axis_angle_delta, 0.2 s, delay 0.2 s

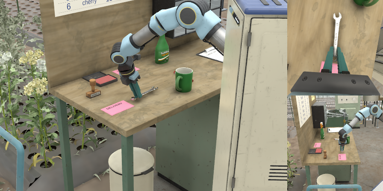R 654 -475 878, -27 -32 -91, -78 62 1, 12. Camera 571 1226 1695, 3 -90 -43, -100 -3 0

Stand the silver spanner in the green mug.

position: -3.2 -1.4 9.4; rotation: 0.78 -0.62 0.00 15.2; gripper: 0.0
